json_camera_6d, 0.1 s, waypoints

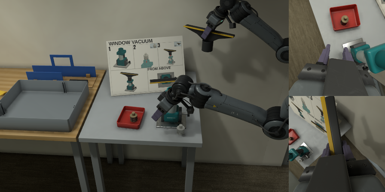R 318 -314 1477, -33 60 73, 62 -45 64, 38. L 61 80 1255, -41 56 72, 56 -47 68, 44. Camera 878, -3 -83 -55
{"right": {"position": [0.318, -0.314, 1.477], "rotation": [-0.714, -0.664, 0.222, 0.619, -0.449, 0.645], "gripper": 0.038}, "left": {"position": [0.061, 0.080, 1.255], "rotation": [-0.722, -0.681, 0.121, 0.558, -0.471, 0.683], "gripper": 0.044}}

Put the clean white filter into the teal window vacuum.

{"right": {"position": [0.318, -0.314, 1.476], "rotation": [-0.713, -0.665, 0.222, 0.619, -0.449, 0.644], "gripper": 0.028}, "left": {"position": [0.111, 0.088, 1.248], "rotation": [-0.720, -0.684, 0.118, 0.560, -0.472, 0.681], "gripper": 0.044}}
